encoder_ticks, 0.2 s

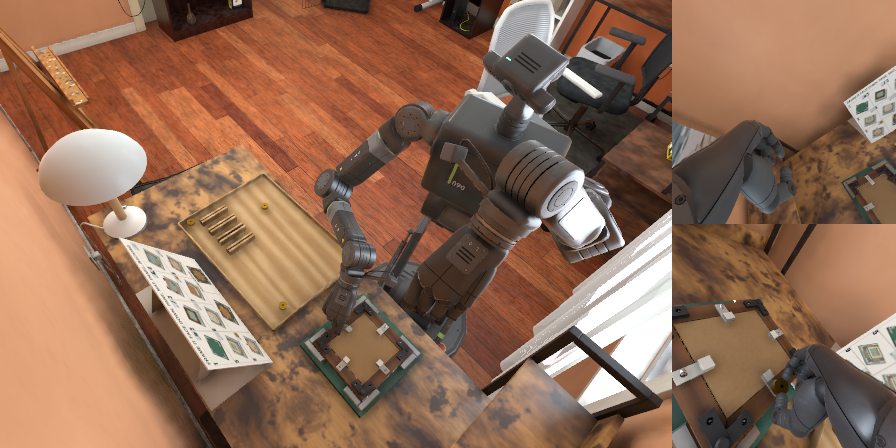R joints 26 30 -42 110 18 -77 38, 458 -130 58, 0 0 -100, 98 18 0, 10, tips 17 29 107, 19 63 109, 7 44 64, -10 42 57, -22 41 52. L joints 121 -1 -56 33 65 -98 18, 580 34 621, 0 0 -100, -97 25 0, 6, tips 17 -32 106, 18 -62 108, 6 -43 74, -10 -41 66, -22 -39 59. Torso joints 320. Base. Camera 893 36 1145, -52 -27 -81, -56 82 8
2349,2388,1567,3301,2253,1175,2476,10,17,29,107,19,63,109,7,44,64,-10,42,57,-22,41,52,3427,2038,1413,2420,2784,932,2250,6,17,-32,106,18,-62,108,6,-43,74,-10,-41,66,-22,-39,59,320,0,0,2048

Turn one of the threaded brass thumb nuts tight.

2324,2271,1577,3286,2029,989,2712,0,19,38,103,21,53,104,7,44,64,-10,43,56,-22,41,51,3428,2036,1413,2416,2784,933,2248,6,17,-32,107,17,-62,108,6,-43,74,-10,-41,66,-21,-39,59,320,0,0,2048
